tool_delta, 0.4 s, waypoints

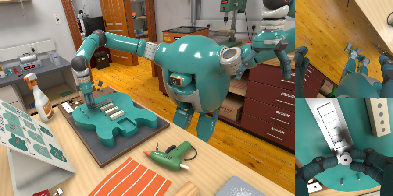R -345 464 818, 0 100 0, 34 1 -94, 18, tips 0 -18 129, 12 17 131, -12 17 130. L 361 263 570, 0 100 0, -99 0 13, 126, tips 0 75 145, 12 -74 147, -12 -74 147. Base. Camera 1397, -5 48 88, 99 11 0

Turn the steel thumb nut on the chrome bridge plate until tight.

R497501500500500404501t500499499i500500500m500500500 L500500500499500500500 B500500500
